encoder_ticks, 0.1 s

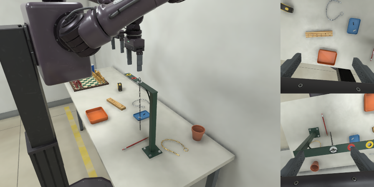R joints 124 38 -98 133 -81 29 -166, 326 -103 446, -1 0 -100, 14 99 0, 99. L joints -31 134 35 116 -68 31 147, 435 270 437, 0 0 -100, 0 -100 0, 110. Torso joints 863. Base. Camera -88 -771 695, 50 74 -45, 83 -56 -1
3463,2475,934,3564,1128,2379,163,99,1699,3575,2450,3369,1273,2398,3724,110,863,0,0,2048

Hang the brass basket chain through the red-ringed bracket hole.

3552,2531,799,3532,1166,2379,137,59,1699,3575,2450,3371,1273,2397,3724,110,863,0,0,2048
